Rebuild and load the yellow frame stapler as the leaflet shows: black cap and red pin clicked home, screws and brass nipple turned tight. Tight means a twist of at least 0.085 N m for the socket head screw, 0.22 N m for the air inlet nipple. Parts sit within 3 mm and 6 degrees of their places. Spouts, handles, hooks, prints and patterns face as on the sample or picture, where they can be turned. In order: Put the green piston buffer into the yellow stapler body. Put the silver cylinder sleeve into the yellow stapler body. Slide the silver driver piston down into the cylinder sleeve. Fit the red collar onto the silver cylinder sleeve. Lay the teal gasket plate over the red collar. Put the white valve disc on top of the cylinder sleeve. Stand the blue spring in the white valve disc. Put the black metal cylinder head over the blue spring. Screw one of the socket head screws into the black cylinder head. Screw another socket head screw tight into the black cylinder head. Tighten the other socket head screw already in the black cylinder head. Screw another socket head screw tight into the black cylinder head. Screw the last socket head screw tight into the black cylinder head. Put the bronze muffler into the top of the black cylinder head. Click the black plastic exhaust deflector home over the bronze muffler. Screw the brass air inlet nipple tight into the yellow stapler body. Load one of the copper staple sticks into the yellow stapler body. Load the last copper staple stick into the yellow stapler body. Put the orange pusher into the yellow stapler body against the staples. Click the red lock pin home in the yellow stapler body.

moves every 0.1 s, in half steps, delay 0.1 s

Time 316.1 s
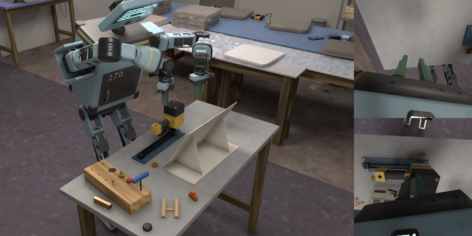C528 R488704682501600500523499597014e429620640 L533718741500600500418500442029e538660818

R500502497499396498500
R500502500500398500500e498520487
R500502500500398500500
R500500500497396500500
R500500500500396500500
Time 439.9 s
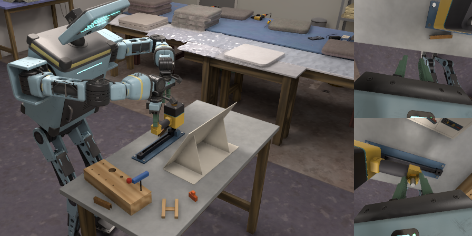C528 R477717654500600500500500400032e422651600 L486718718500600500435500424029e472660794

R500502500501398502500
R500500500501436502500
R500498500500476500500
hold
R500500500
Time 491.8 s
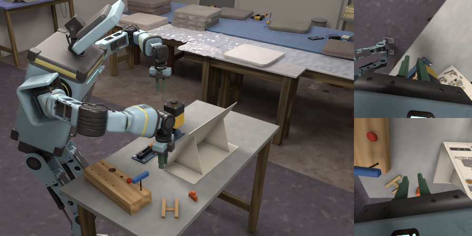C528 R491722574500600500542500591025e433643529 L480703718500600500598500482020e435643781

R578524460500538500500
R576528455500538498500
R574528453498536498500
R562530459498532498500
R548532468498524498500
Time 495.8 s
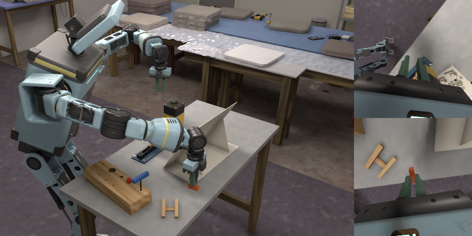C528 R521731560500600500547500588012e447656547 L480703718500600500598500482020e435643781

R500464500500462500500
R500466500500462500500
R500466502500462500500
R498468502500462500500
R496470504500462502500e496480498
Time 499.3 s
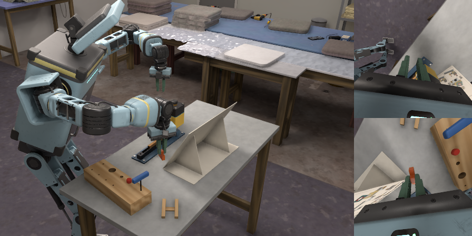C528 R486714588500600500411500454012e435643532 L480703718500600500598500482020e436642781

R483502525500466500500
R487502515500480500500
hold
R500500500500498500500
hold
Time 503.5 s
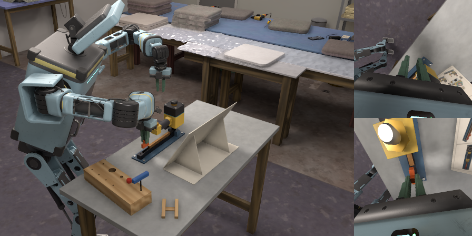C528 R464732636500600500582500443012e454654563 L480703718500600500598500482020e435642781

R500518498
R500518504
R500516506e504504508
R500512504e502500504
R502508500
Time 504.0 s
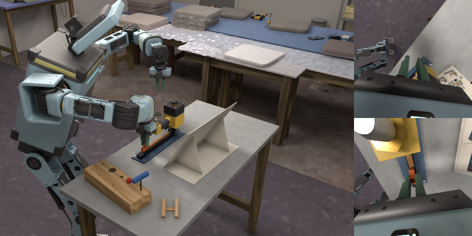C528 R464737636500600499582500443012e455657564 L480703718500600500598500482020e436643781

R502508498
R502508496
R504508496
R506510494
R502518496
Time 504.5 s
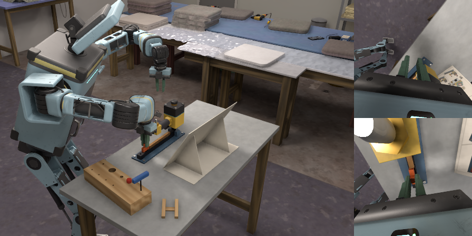C528 R464737636500600500583500444012e455657564 L480703718500600500598500482020e435643781

R498526496
R498514500
hold
hold
hold
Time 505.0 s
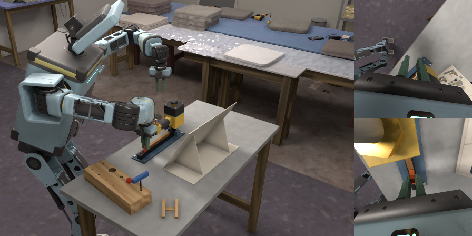C528 R465740636500600499582499443012e455658564 L480703718500600500598500482020e435642781

hold
R498508500500500500522
hold
hold
hold
hold
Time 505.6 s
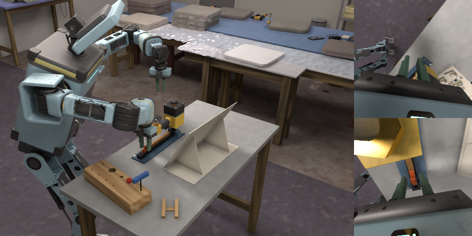C528 R464741636500600499582500443034e455659564 L480703718500600500598500482020e435643781

hold
R500488500
R500468500
R500456496500504500500
R499458488500512500500
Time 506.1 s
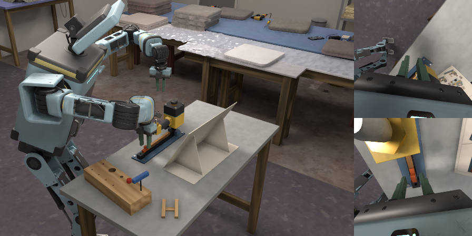C528 R464736636500600500582499443034e455657564 L480703718500600500598500482020e435643781

R495464472500520500500
R492470448500526500500
R489476425500532500500
R486484409500534500500e458482418
R482490401500536500500e446484409
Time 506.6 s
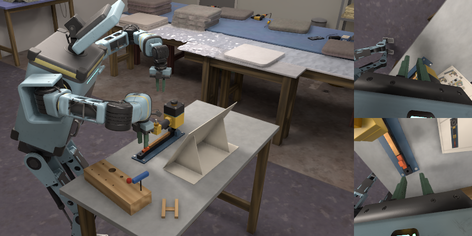C528 R463728623500600500567499426034e450651552 L480703718500600500598500482020e435643781

R483492397500536502500e436492407
R483490395500536502500e426494409
R483492397500536500500e420496414
R485490399500536500500e417496426
R483492397500536500500e411500432
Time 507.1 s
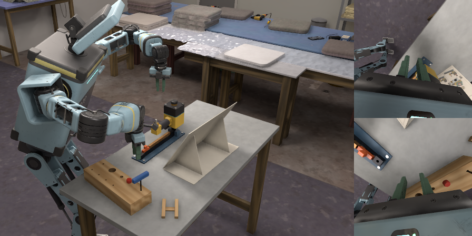C528 R458725594500600500538500407034e432649528 L480703718500600500598500482020e435643781

R483494399500534500500
R484496407498532500500
R488502419498528502500
R491510438500522502500
R494516460500514500500
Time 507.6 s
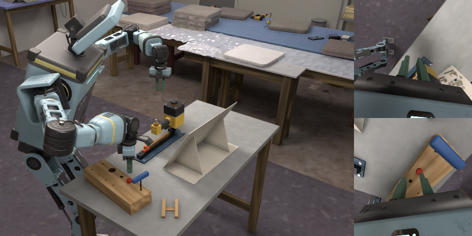C528 R454725570500600500509500400034e408650512 L480703718500600500598500482020e435643781

R497518482
R498516496
R500508500
hold
hold
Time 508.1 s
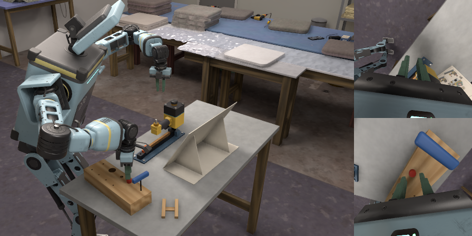C528 R454728566500600500505500400034e404652510 L480703718500600500598500482020e435643781

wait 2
R502512500
R502526502
R500536502
R500536500e514504507
R500522500e510498504
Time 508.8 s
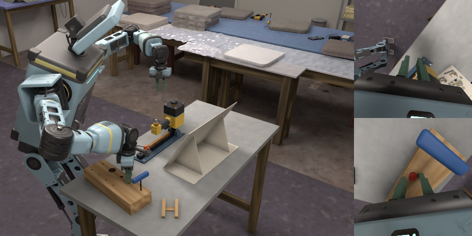C528 R454734566500600500505500400034e405654511 L480703718500600500598500482020e436643781

R500506500e500500500
hold
hold
hold
hold
R500500500500502500478
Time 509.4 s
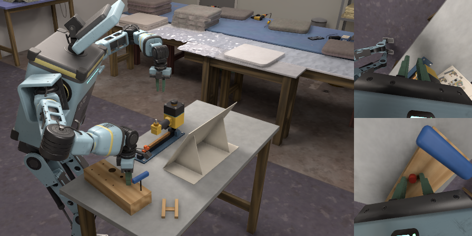C528 R454736566500600500505500400034e406654511 L480703718500600500598500482020e435643781

hold
hold
hold
hold
R500494500
R500484500
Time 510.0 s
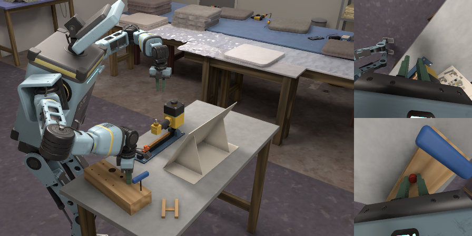C528 R454736566500600500504500400020e406654511 L480703718500600500598500482020e435643781

R500474500
R500466502500498500500
R502462510500490500500
R503466522500482502500
R504476546500474502500
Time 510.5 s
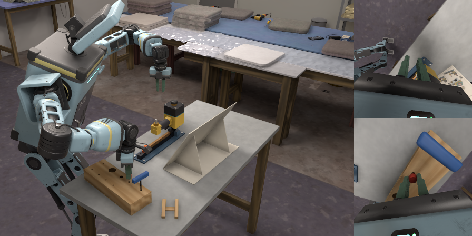C528 R454728567500600500507500400020e405652511 L480703718500600500598500482020e435643781

R507486570500466500500
R508500588500464500500e580488542
R509508601500462500500e592492554
R511510605500462500500e593496564
R511510607502462500500e591500576
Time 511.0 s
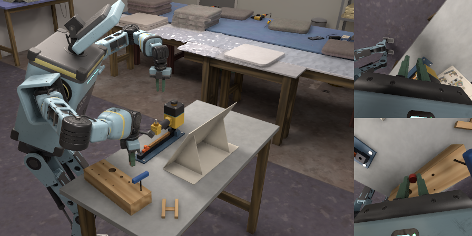C528 R456726586500600500537500407020e422649520 L480703718500600500598500482020e436643781

R509512607502462500500
R509512605500462500500
R509514603500462500500
R508516596502464500500
R507522576502472500500e541512570
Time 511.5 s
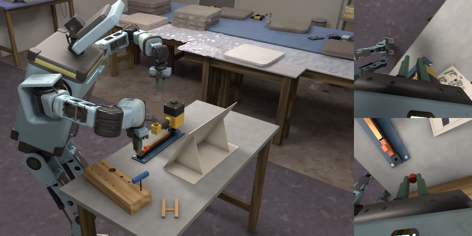C528 R458729615499600499568500426020e445651543 L480703718500600500598500482020e436643781

R506526554500480498500
R503524530500488498500
R500522510
R500514502
hold
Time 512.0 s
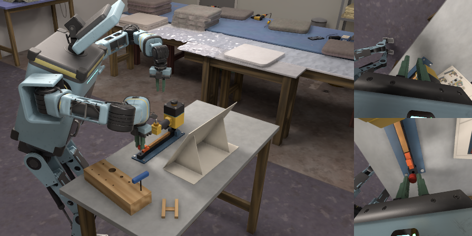C528 R459735628500600500579500439020e452655555 L480703718500600500598500482020e436643781

hold
hold
hold
R500508498
R500516496
R500518498
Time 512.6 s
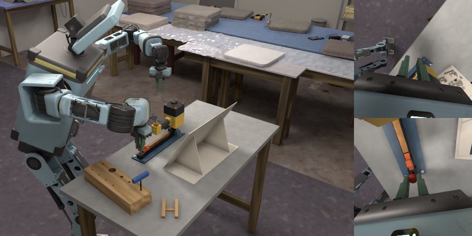C528 R459737628500600500579500439020e452656555 L480703718500600500598500482020e435643781

R502514500
R500518502
R500520500
R498516498
R498510498
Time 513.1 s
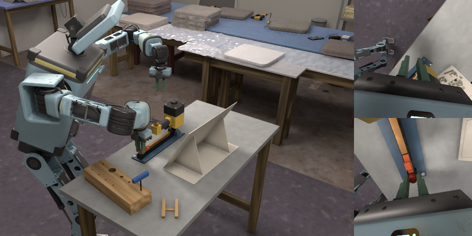C528 R459741628500600500579500439020e452658556 L480703718500600500598500482020e435643781

hold
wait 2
R498508498500500502510
R498508498500500502509
hold
hold
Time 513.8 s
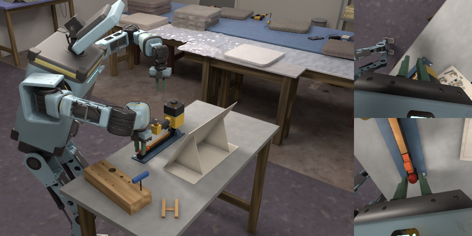C528 R459742628499600500579501439029e452659556 L480703718500600500598500482020e436643781

R500490502
R500472502
R500468500
R500482498
hold
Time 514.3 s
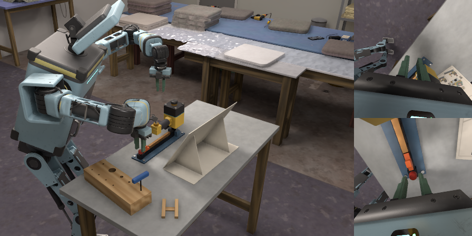C528 R459737628499600500579500439029e452657555 L480703718500600500598500482020e435643781

hold
R500500502500502500471
hold
R500500500
hold
hold
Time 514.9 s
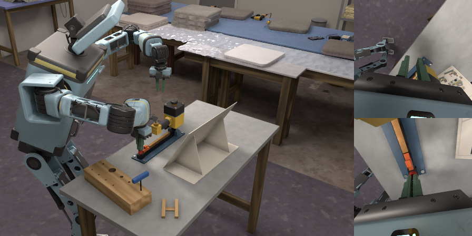C528 R459737628499600500578501438000e452656555 L480703718500600500598500482020e435643781

R500502500
R500506500
R500512500
R500518500
R500520500
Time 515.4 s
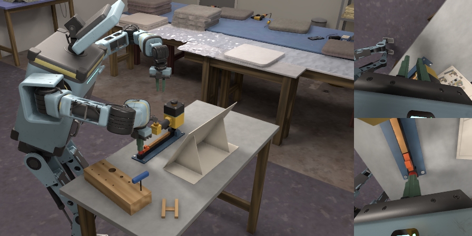C528 R459738628499600500578501438000e452657555 L480703718500600500598500482020e435643781

R500528500
R500534500
R500534500
hold
hold
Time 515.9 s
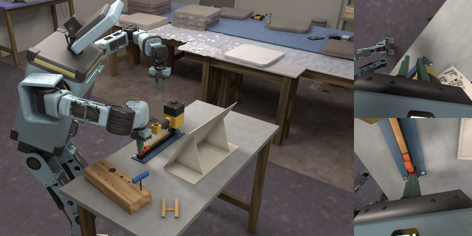C528 R459740628500600500578500438000e452658556 L479703718500600500598500482020e436642781

hold
hold
R500536500
R500540500
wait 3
R500528500
R500516500
R500506500
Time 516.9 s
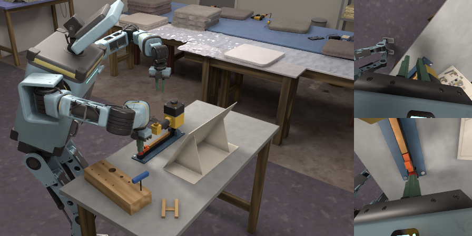C528 R459740628500600500578500438000e452658556 L479703718500600500598500482020e436643781

R500496500
hold
hold
R500500500
hold
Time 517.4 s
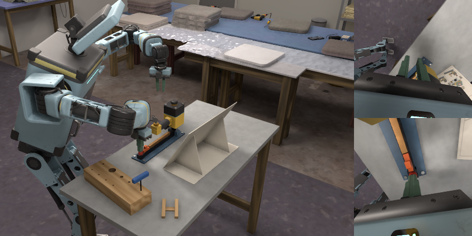C528 R459739628499600500578501438000e452658555 L480703718500600500598500482020e435643781

R500500500500500500530
hold
hold
hold
hold
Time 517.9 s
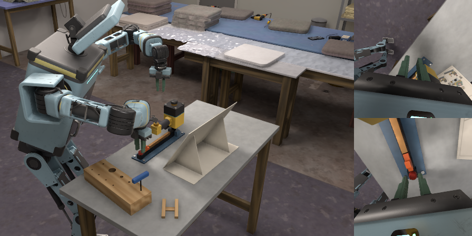C528 R459739628500600500578500438030e452658555 L480703718500600500598500482020e435643781

hold
R500502500
R500512500
R500520500e502506504
R498516500e502502506
hold
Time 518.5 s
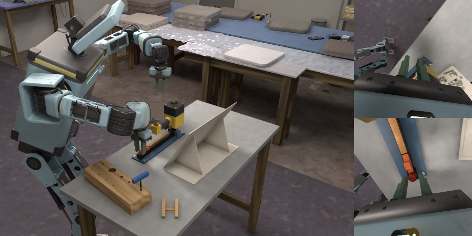C528 R459741628499600500578500438030e452659556 L480703718500600500598500482020e435643781

hold
hold
hold
R500500500500500500486
hold
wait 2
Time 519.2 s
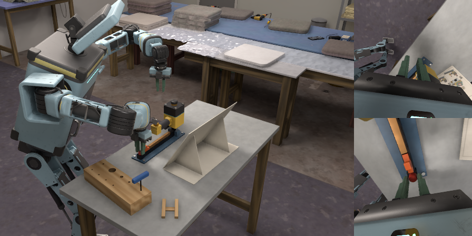C528 R459742628500600500578500438021e452658556 L480703718500600500598500482020e435642781

hold
R500498500500500500494
R500496500
hold
R500494500
hold
hold
R500494500500500500530
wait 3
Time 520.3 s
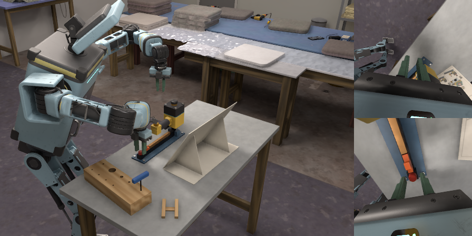C528 R459741628500600500578500438043e452658556 L480703718500600500598500482020e435642781

hold
hold
R498492500
R498476500
R498456496
R494440492
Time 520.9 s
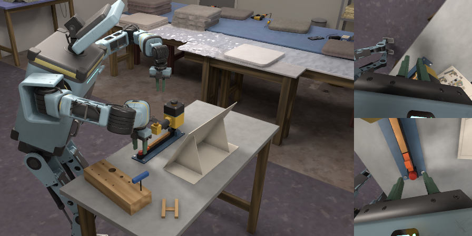C528 R459738628499600500578500438050e452657555 L480703718500600500598500482020e435642781

R491430488
R489428483
R491440486
R492462490
R496480496
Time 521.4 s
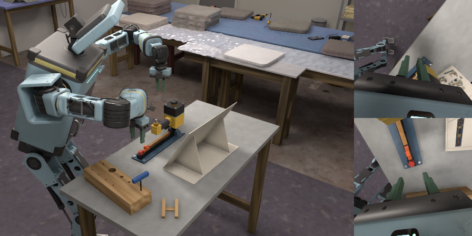C528 R457721624500600500578500438050e448647550 L480703718500600500598500482020e435642781

hold
R500498500
hold
hold
hold
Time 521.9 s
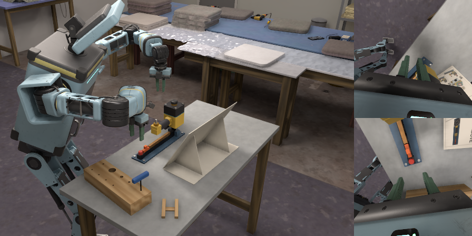C528 R456718624500600500578500438050e448645549 L480703718500600500598500482020e435642781

hold
hold
hold
hold
hold
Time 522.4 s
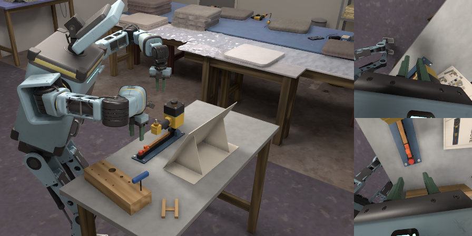C528 R456718624500600500578500438050e448645549 L480703718500600500598500482020e435642781

done
